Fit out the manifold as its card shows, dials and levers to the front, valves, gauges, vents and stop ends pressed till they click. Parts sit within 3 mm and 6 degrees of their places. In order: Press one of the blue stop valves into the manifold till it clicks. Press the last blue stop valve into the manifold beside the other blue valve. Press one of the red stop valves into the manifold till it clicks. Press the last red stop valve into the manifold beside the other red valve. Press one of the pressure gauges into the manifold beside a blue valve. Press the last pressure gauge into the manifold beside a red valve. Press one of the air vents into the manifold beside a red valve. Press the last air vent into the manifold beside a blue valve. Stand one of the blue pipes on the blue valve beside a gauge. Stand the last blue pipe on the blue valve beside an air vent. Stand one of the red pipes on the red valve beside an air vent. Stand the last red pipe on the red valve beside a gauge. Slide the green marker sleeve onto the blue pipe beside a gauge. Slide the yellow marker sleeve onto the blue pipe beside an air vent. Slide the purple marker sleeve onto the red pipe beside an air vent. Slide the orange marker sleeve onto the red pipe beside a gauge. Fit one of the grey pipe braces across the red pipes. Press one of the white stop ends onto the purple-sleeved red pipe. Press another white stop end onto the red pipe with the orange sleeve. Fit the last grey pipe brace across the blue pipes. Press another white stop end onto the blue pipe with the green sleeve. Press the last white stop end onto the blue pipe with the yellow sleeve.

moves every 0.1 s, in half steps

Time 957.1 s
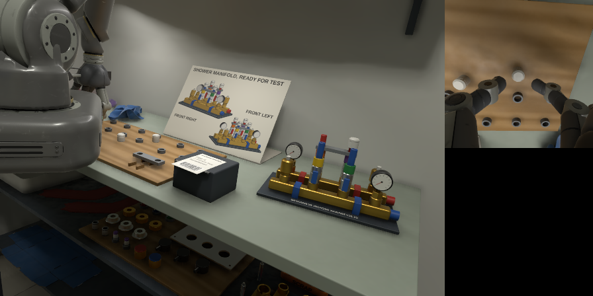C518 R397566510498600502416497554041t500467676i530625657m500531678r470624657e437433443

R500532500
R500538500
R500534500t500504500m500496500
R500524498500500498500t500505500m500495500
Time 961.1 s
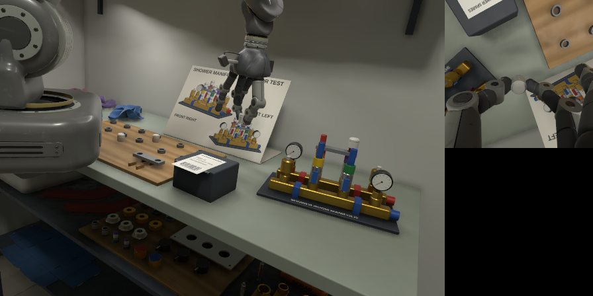C518 R522540463498600504454496589018t500478675i530595676m500519677r470598675e469419396

R595480463500512498500
R595478465498512500500
R597480465498512500500
R597482465500512498500
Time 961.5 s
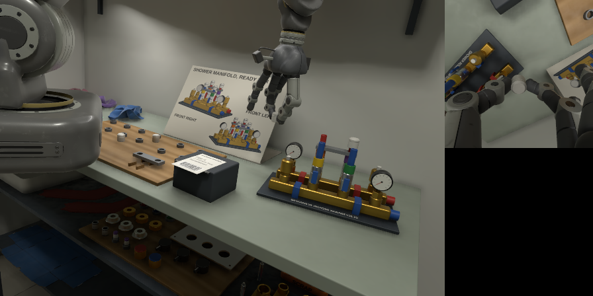C518 R544535455498600503463496593018t500478675i530595676m500519677r470598675e477423394

R597484463500512498500
R595486465500510500500
R593492465500508500500
R586500468500506498500
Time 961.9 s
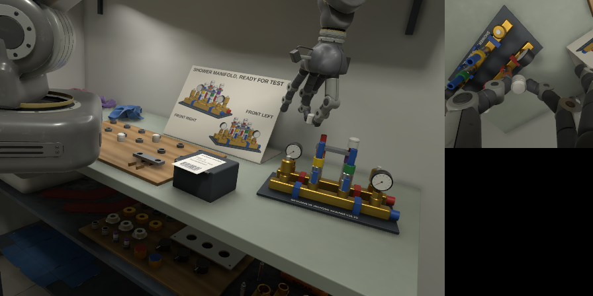C518 R565533447498600504469496595018t500478675i530595676m500519677r470598675e487430393

R563514476500504498500
R537524486
R515516496
R502504500
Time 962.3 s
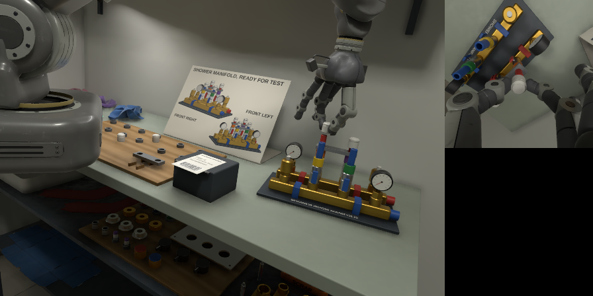C518 R572536445498600504470496595018t500478675i530595676m500519677r470598675e493435393

hold
hold
R500502500
R500504500
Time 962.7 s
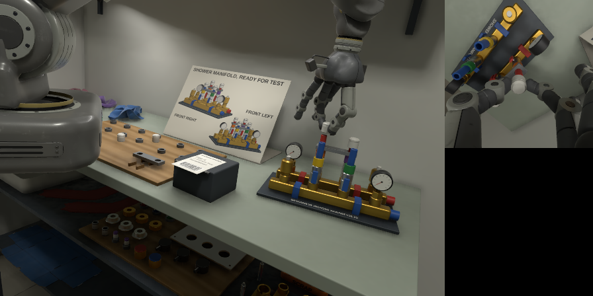C518 R572537445499600504470496595018t500478675i530595676m500519677r470598675e493435393

R500508500
R500512500
R500512500
R498510500
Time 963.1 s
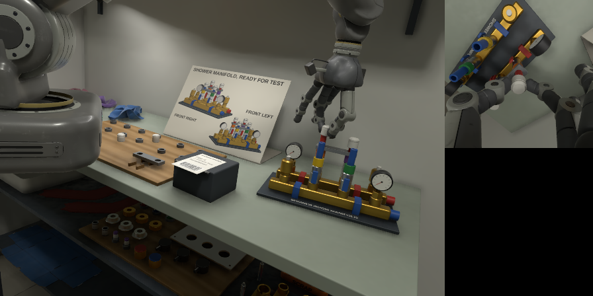C518 R572539445499600504470496595018t500478675i530595676m500519677r470598675e493436394

R498512500
R500514500
R500516500
R500512500
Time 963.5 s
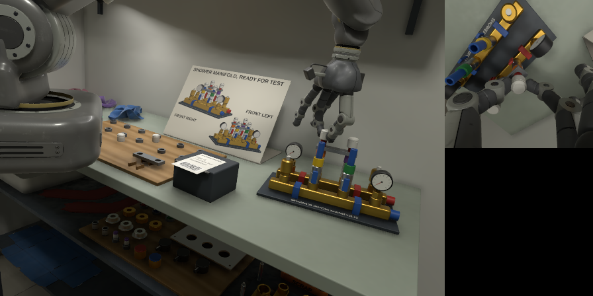C518 R572542445499600504470496595018t500478675i530595676m500519677r470598675e494436394

R500510500t500515494i500500501r500499500
R500510500
R500510500
R500512500i500499500r500497501
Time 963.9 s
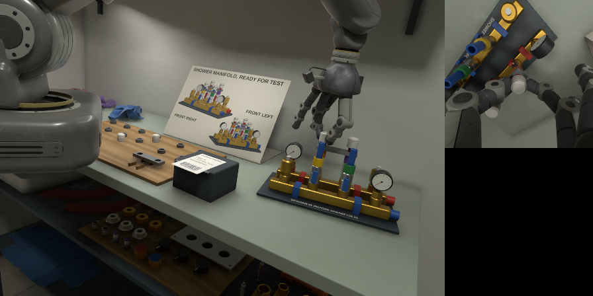C518 R572543445499600504470496595018t500478675i530595676m500520677r470597675e495437394

R500514500
R500514500
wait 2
R500506498
R498502498t500510496m500483494
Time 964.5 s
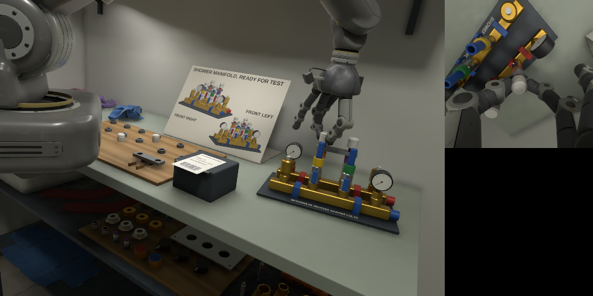C518 R572543445499600504470496595018t500479674i530594676m500520677r470595676e495437394

R500502500t500504499m500494498
Rt500499500m500501500
Rt500498500m500502500
Rt500497500m500502500
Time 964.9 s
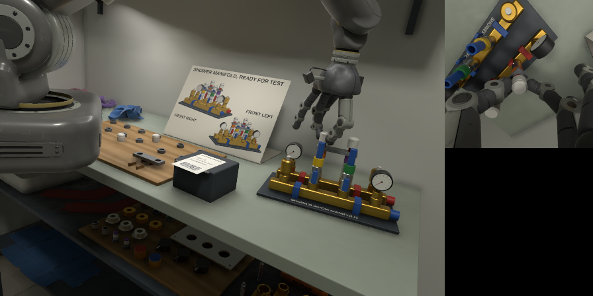C518 R572543445499600504470496595022t500477675i530594676m500522678r470595676e495437394

hold
Rt500498500m500501500
Ri500504498m500501500r500504498
R500496500t500496500i500515492m500504500r500516492
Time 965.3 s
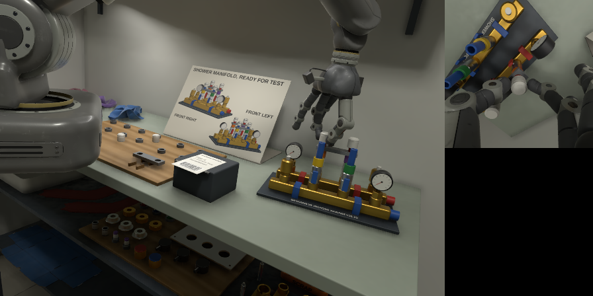C518 R572544445499600504470496595025t500475675i530595676m500524678r470595676e495437394

R498478500t500495501i500520489m500505500r500517491
R490460500i500520488r500516490
R463452504500498500500t500497501i500516489r500513490
R432458507500494502500t500495500i500510492m500504500r500513490
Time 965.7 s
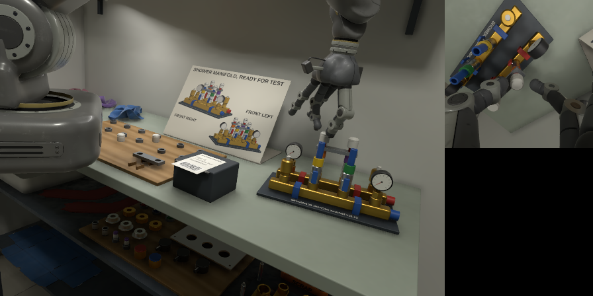C518 R568537445499600504470496595034t500471676i530618663m500528678r470614665e490433393

R411476510498492502500t500487500i500506495m500512500
R403494508498490502500t500479500i500503497m500520500r500505495
R399506510498486502500t500474500m500525500
R399512510497486504500t500471500m500527500r500501499
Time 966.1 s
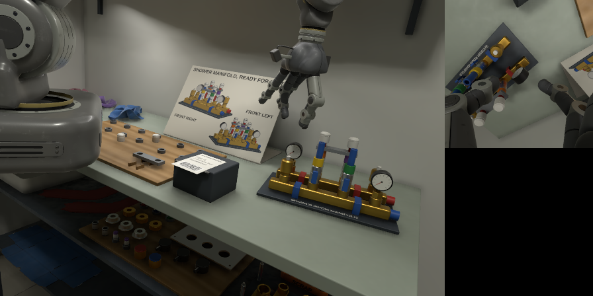C518 R547534447498600503462497592070t500453676i530622659m500546678r470623658e478422391

R399516510497486504500t500476500i500504497m500522500
R401520510499484504500m500514500
R401520510497484504500i500503498
R401520510498484502500
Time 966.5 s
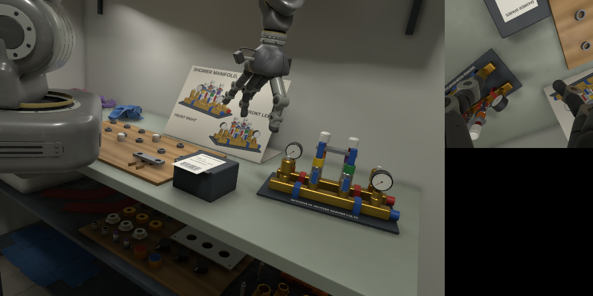C518 R525538450496600501451497587114t500431676i530625657m500568678r470625657e467417391

R403522510498484502500
R401520510497484504500
R401520510497486504500
R403520510500486502500
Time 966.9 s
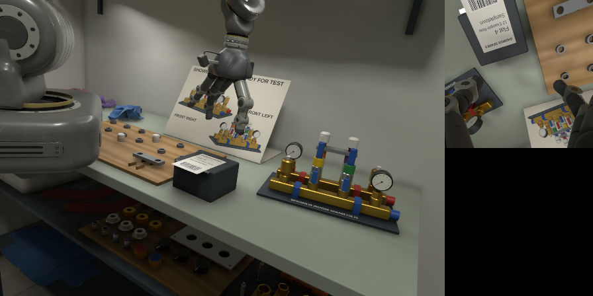C518 R503543452496600499441498581115t500430676i530624658m500568678r470625657e458413391

R401522508498484502500
R401522508497484504500
R403524510497486504500
R403524510500486502500
